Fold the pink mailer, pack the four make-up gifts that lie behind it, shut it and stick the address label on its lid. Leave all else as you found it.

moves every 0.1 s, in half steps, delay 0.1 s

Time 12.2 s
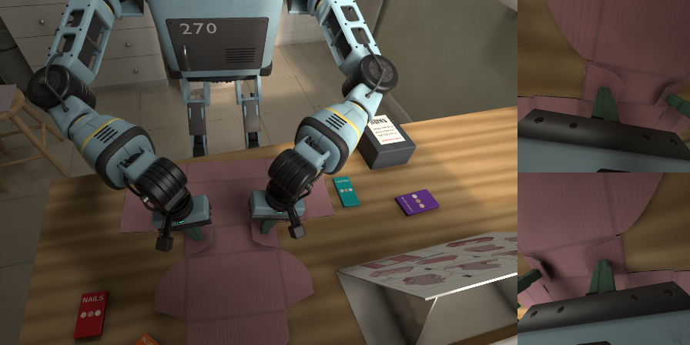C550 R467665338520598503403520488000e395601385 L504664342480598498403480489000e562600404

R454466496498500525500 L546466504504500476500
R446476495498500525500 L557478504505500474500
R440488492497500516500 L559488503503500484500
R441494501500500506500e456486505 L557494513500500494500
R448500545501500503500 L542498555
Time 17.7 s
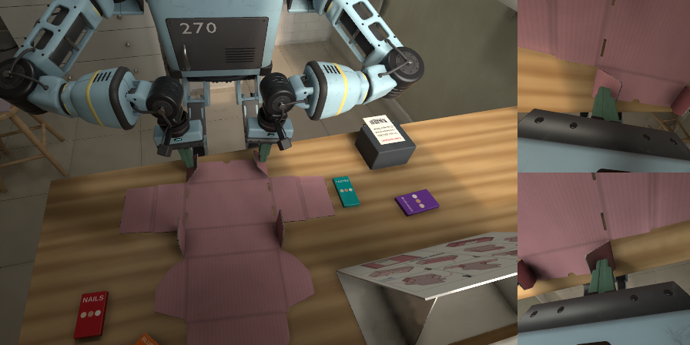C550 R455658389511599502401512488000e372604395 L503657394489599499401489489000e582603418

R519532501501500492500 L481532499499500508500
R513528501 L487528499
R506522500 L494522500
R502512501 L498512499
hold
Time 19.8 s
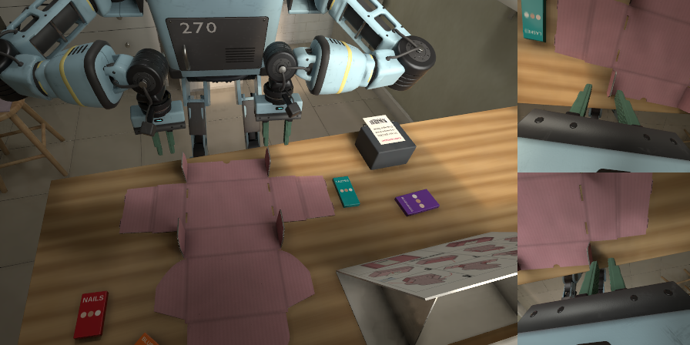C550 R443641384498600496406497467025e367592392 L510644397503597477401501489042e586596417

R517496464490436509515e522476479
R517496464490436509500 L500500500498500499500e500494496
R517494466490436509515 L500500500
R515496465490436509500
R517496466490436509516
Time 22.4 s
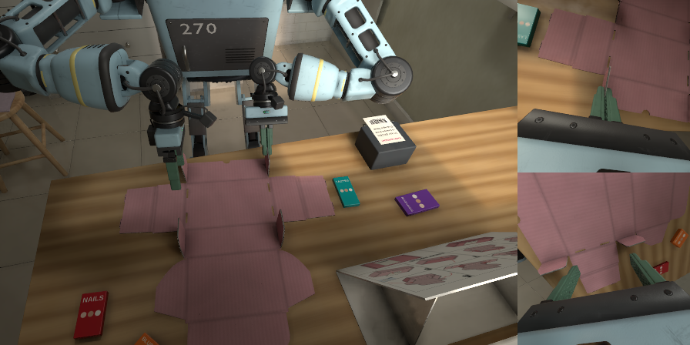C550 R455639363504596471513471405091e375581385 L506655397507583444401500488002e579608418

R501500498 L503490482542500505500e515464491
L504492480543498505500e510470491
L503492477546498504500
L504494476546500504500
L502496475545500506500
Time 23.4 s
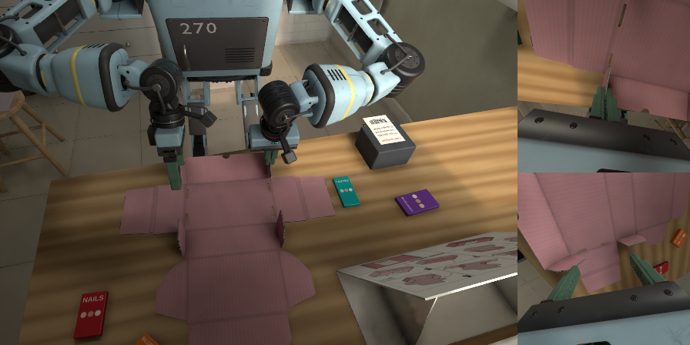C550 R455638363504596471513471405091e375581385 L508651386498598520401500489002e577597410

L503514477540500504500
L502514479535500504500
L501512487521500502500
L500510494506498500500
hold
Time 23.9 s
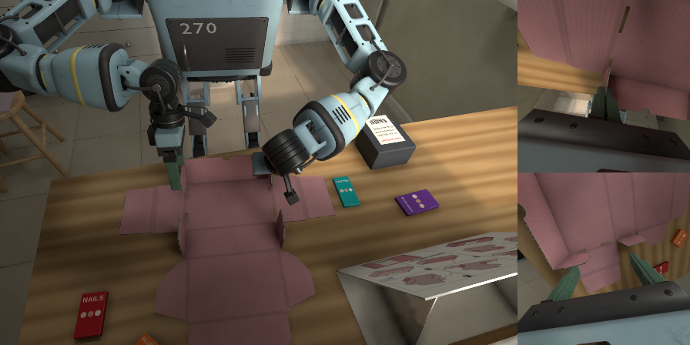C550 R455638363504596471513471405091e375581385 L508652380494585553401500489002e566599405

hold
hold
R498506499 L500514489498500499506
R498508499 L502520479
R501510498 L504526471
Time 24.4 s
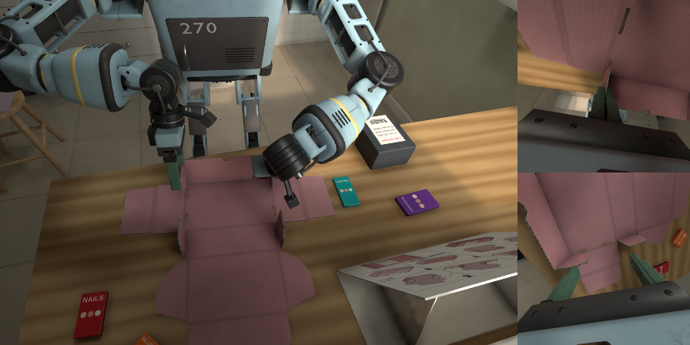C550 R454639363504596471513471405091e375581385 L508652379493583555401499489003e565599405

R502512496 L505528474494500498506
R501518498 L504528476
R500524500 L501526481e487498495
R500526500 L503520488
R500524500
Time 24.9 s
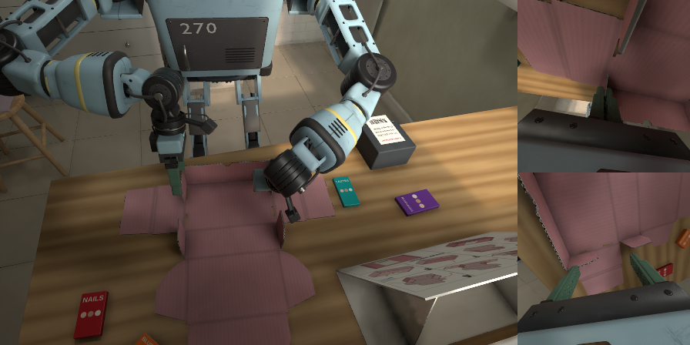C550 R455644363504596471513471405091e375583385 L509657373494584554401499489003e560599403

R500518500
R500512500 L500506500
hold
hold
R501508498 L500500500500500500500
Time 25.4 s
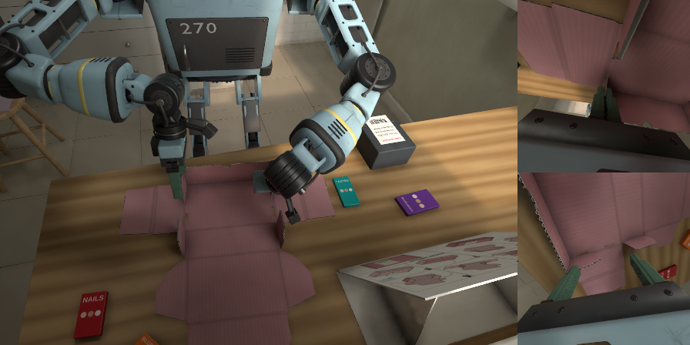C550 R455646363504596472513471405090e375585386 L509657372494584553401500489002e560599402

hold
hold
hold
L501500498500500500536
hold
hold
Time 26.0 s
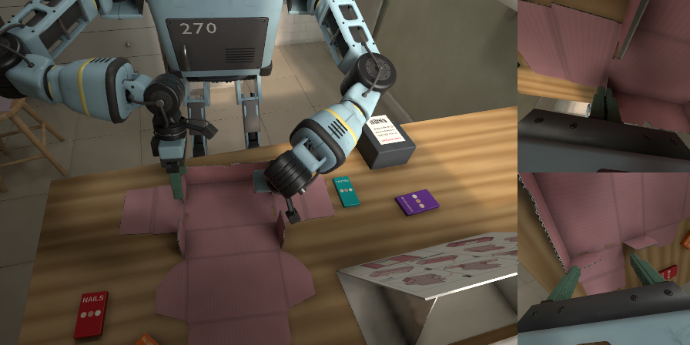C550 R455647363504596472513472405090e376585386 L509657372493585553401499489005e560599403

hold
hold
hold
L499498497
L502472479498500499500
L505438452e483456478
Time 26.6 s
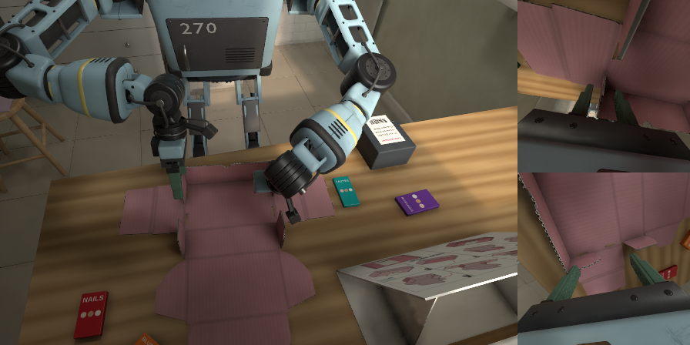C550 R455647363504596472513472405090e376585386 L509657372493585553401499489038e560599402

L508436425490500498500e470444472
L511458407480500496503e461450475
L512476399473500497500e455460479
L512490394469500496500e449468483
L511518413473500497500
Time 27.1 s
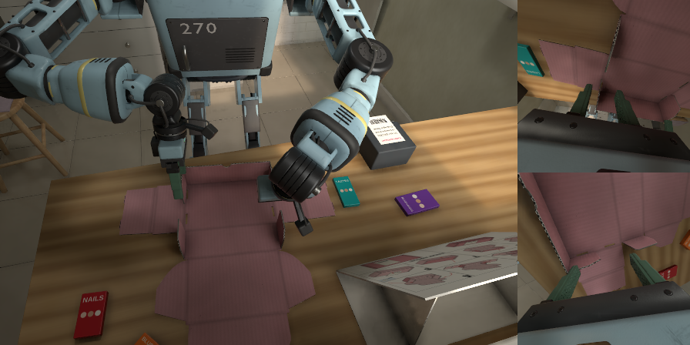C550 R455647363504596472513472405090e376585386 L512644352495591541401500488041e551587396

L507550442481500499500
L505558467490500498500
L501548487494500498460
L501530498
hold
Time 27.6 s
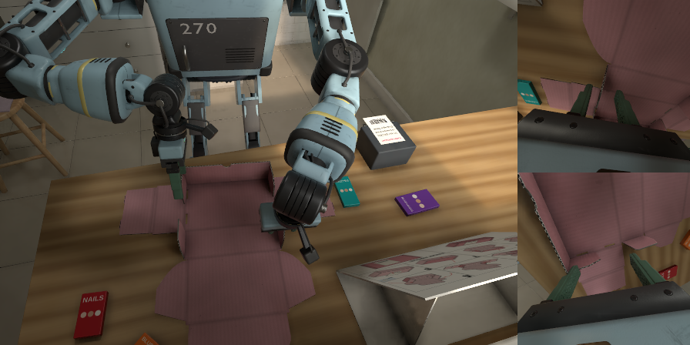C550 R455647363504596472513472405090e376585386 L513654338497596528401500488034e539588394

hold
hold
hold
hold
L499500502494500500500
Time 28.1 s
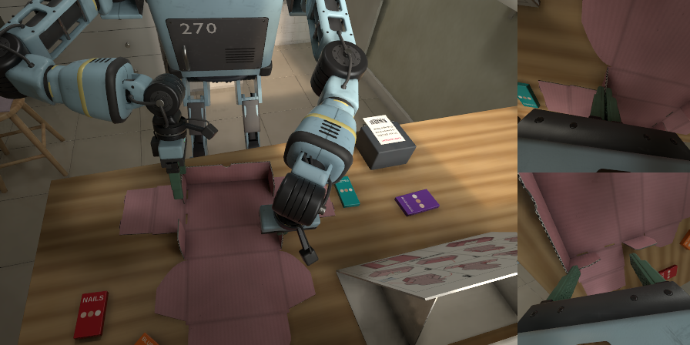C550 R455647363504596472513472405090e376585386 L514655338497596527401500488002e540588395

L500498506484500497500
L501496509477500497500
L500496511475500498500
L501496513470500498500e575492519
L499496517465500496500e575492523
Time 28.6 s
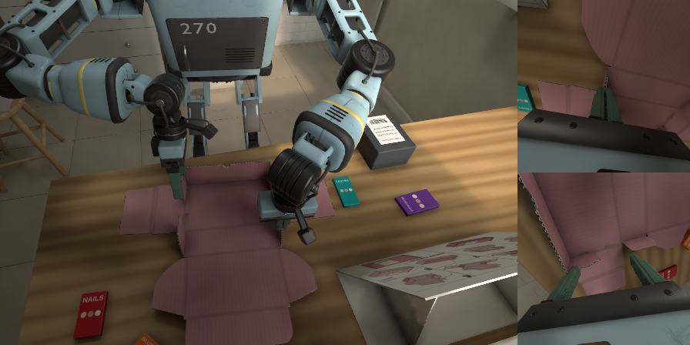C550 R455647363504596472513472405090e376585386 L513653340499600509401500488002e554589397

L500498522458500495500e571500528
L499500523457500495500e562502528
L498502525458500495500
L500506526458500495500
L500510526458500495500
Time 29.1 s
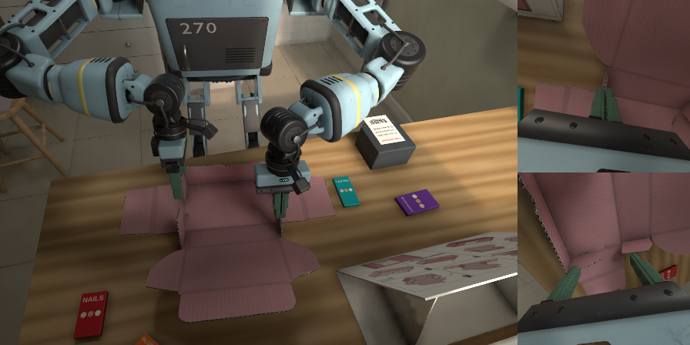C550 R455647363504596472513472405090e376585386 L512650346504595469401500488002e572587404

L500514526459500494500
L500518526461500494500
L501522524465500496500
L499522517477500497500e504520510
R499508497
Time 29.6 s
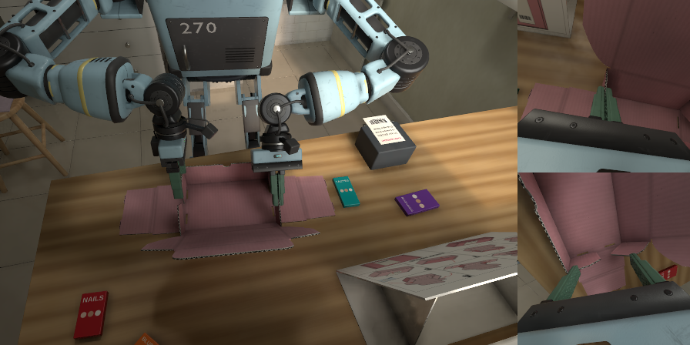C550 R455646363504596472513472405090e376585386 L512649352508574433401500488002e579593411

L501520503504500500500
hold
hold
L502524512506500500506
L500528522
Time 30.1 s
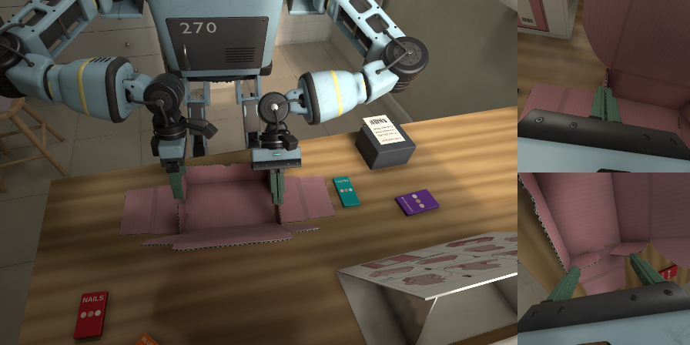C550 R455647363504596472513472405090e376585386 L511649353508573432401500488002e579593411

R499508497497500501500 L498534530
L499534528506500500506
L498534525506500500506
L500532522
L500534520
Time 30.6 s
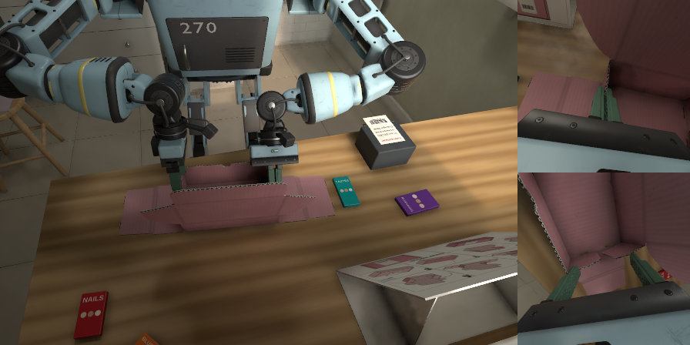C550 R455647363504596472513472405090e376585386 L511654359508573432401500488003e579597412

R499510497500500500500 L499534517
R500516496514500502500 L501528509
R500524496531500504500
R500528496535500504500
R499528497531500504500
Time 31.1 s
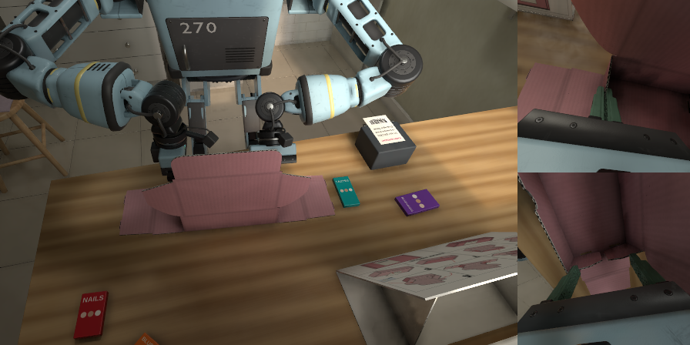C550 R455649363502599488513488402090e378585385 L510657362508573432401500488002e579599413

R501522498518500503500
R501516498506500500500
hold
hold
L501502498500500500500
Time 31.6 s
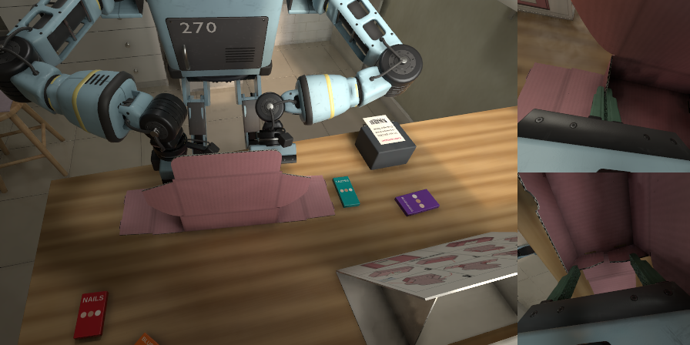C550 R455650363500600500513500401090e381586384 L510657362508573433401500488002e579599413

hold
hold
hold
L500502496500500500528
hold
hold
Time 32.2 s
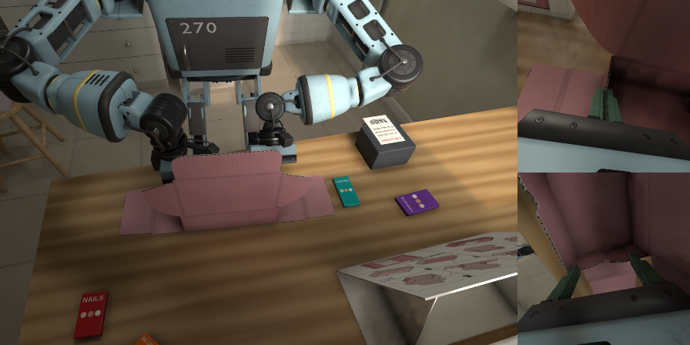C550 R455650362500600500514500401091e381586384 L510657362508574433401500488012e579599413

hold
R498514499502500501496 L502498501
L508466508504500502500
R499512502500500500495 L516426518506500500489e528456501
L539430525525500502500e543442512
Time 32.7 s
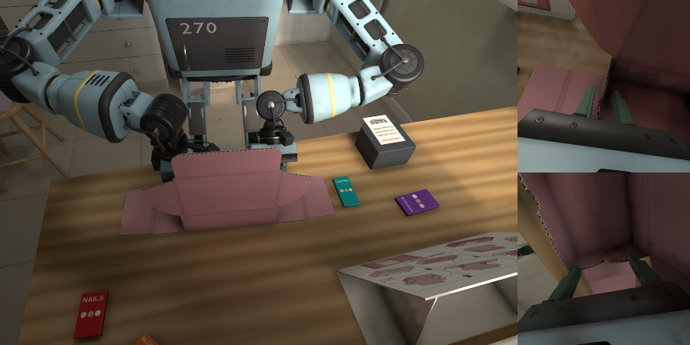C550 R455650362500600500514500401087e381586384 L511656363508574433401500488030e581598414

L562464528550500504487e554440525
L569488527564498508500e549446527
L570498525568498509492
L576508521564500508500
L588522518558500507500
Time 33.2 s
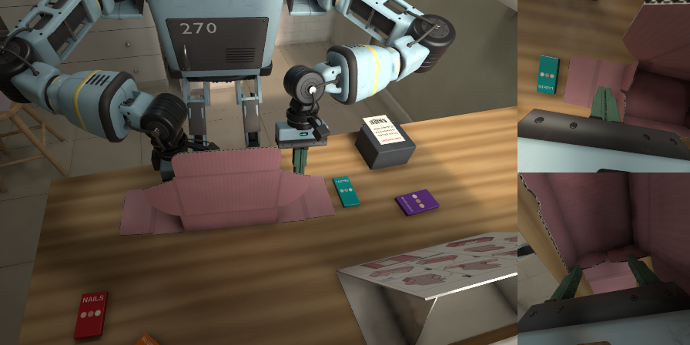C550 R455650363500600500514500401082e381587384 L526644371504596472401500488000e593583420

L597542511539500506500
R497512501 L598558504
L569546501
L529522499
L505506498
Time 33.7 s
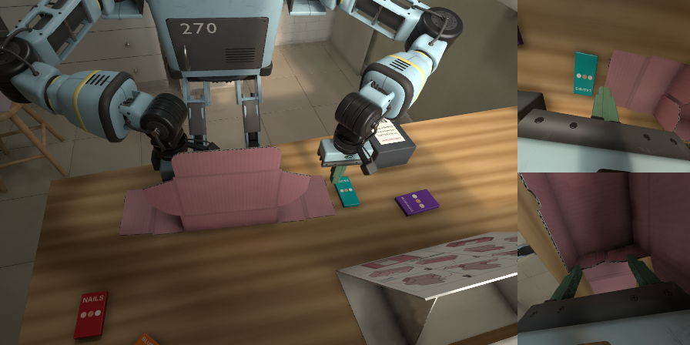C550 R455650363500600500514500401082e380587384 L550654374500600500401500488000e601584430

hold
hold
L499530497e494504493
L500556496
L500554496
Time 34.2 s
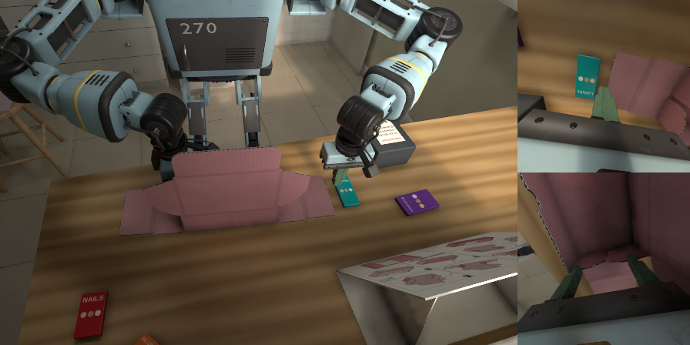C550 R455650363500600500514500401082e381587384 L551657374500600500401500488000e600585429

L499538497500502500500
L504524500
L513514501
L522508500
L523506501
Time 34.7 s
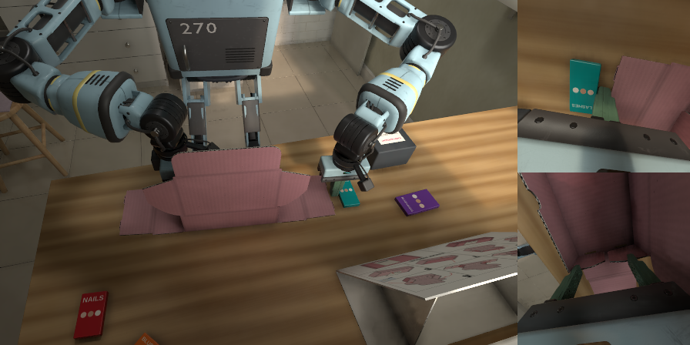C550 R455650363500600500514500401082e381587384 L552667373500600500401500489000e599589429

L516504503
L508504501
hold
hold
L492502499
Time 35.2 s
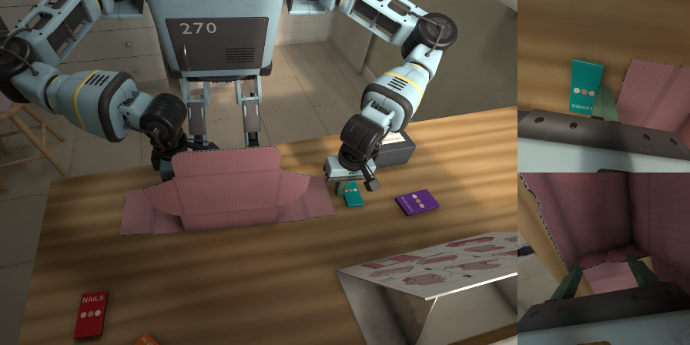C550 R455650363500600500514500401082e381587384 L555667374500600500401500489000e600588431

L484500497
L480500496
L484500497
L486502496
L490502498
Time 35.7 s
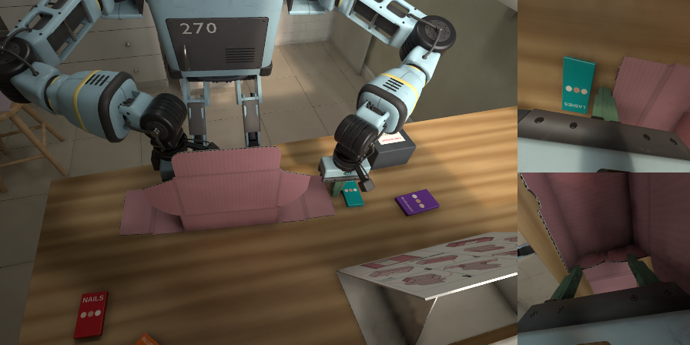C550 R455650363500600500514500401082e381587384 L552667373500600500401500489000e599589429

hold
L496502498
hold
hold
L496502498
hold
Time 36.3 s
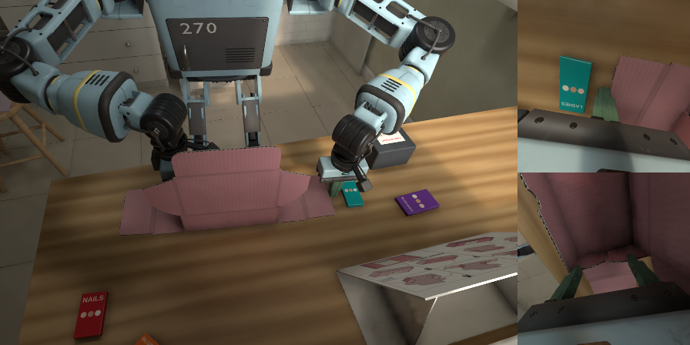C550 R455650363500600500514500401082e381587384 L551667373500600500401500489000e598589428

L496502498
hold
hold
L496494498
L494486498
L492476499
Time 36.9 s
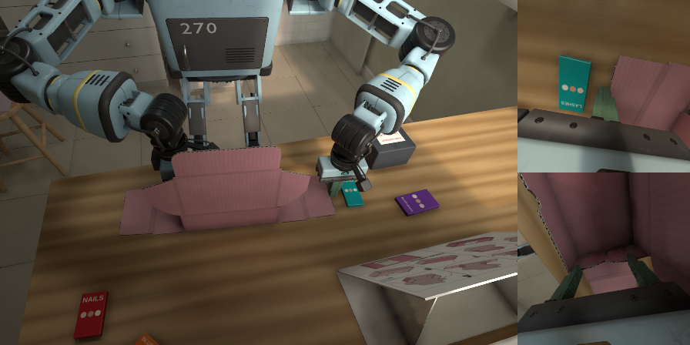C550 R455650363500600500514500401082e381587384 L550666373501600500401501489000e598589428

L487468499
L479458498e499480491
L473448497e497476488
L463442495e492478483
R500514500 L463444495
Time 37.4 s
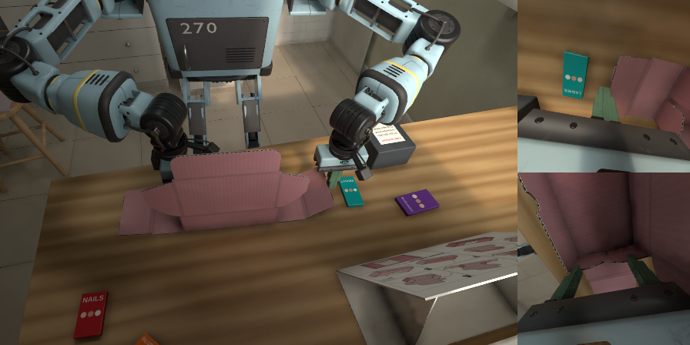C550 R455650363500600500514500401082e381586384 L547655373501600500401501489000e599585427

L492470499
L525500502
L542536503
L540564502
L523576501
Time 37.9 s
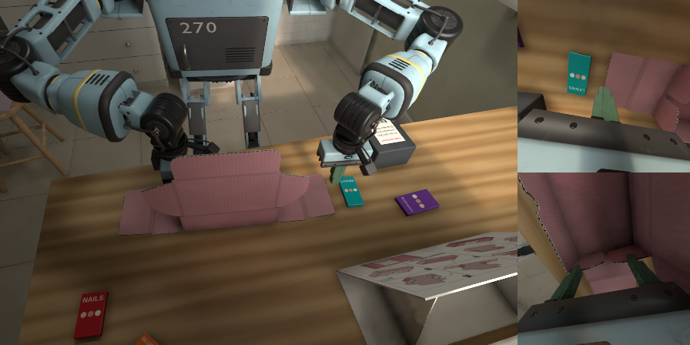C550 R455650363500600500514500401082e381586384 L549653373500600500401500489000e600584428

L507570499
L494542498
L487512499
L487488499e497490492
L488474497
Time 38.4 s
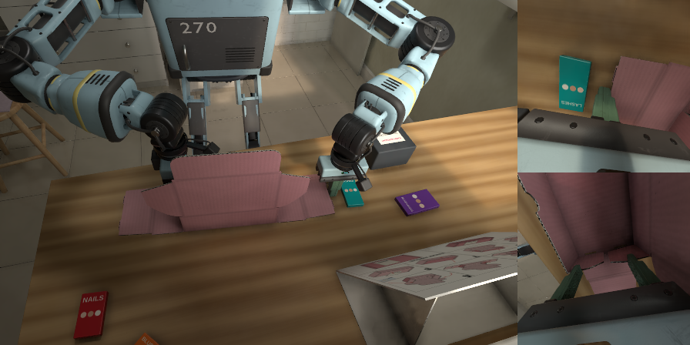C550 R455650363500600500514500401082e381586384 L550666373500600500401500489000e598589429

L483458495
L474448495500500500514
L466438494499500502509
L457434495501500503521
L454434496
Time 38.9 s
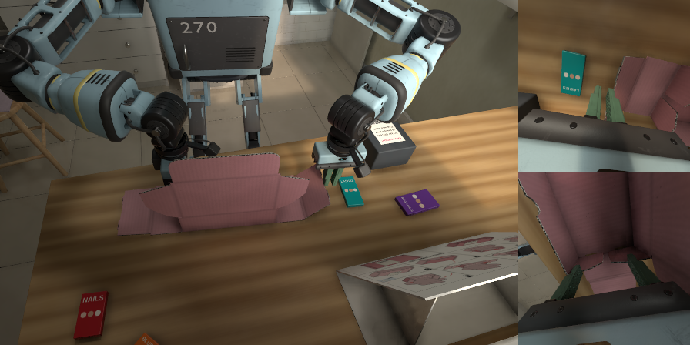C550 R455650363500600499514500401082e381586384 L545652372500600500401500488007e598585426

L452438495500502500537e482474471
L444448494
L438458493500500500540
L430470492501500503535
L423482491502500501527
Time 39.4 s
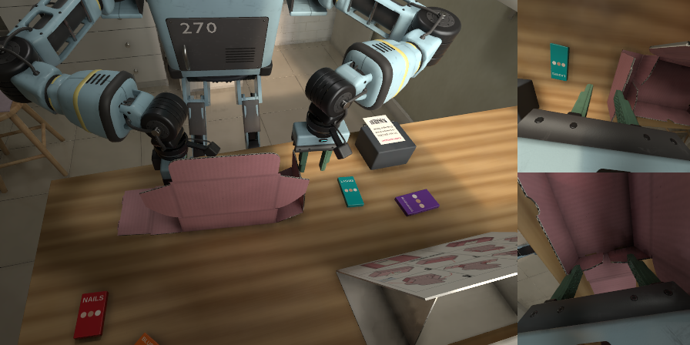C550 R455650363500600500514500401082e381586384 L530638371500600500401500489046e592579418

L418494489
L418504489500500500504e441502455
L439522491
L461536494500500500506
L480546496
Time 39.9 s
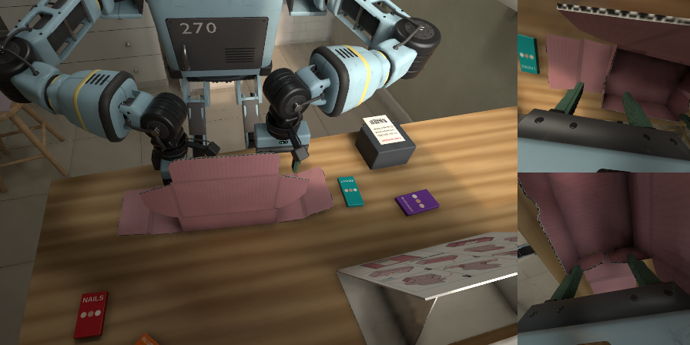C550 R455650363500600500514500401082e381586384 L510639369500600501401500489076e578580406

L490542498
L496528498
hold
hold
hold
R496516500 L544486503499500502463
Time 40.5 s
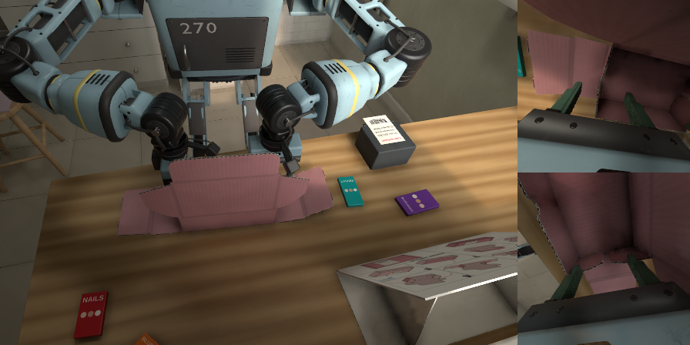C550 R455650363500600500514500401082e381586384 L508647368500600501401500489076e575585405

R494516500 L587472509498500506460
R494518500 L608478511497498516460e599482574
R493518501 L608494511498498525460e599488590
L607502508498498530464
L603510509498500532470
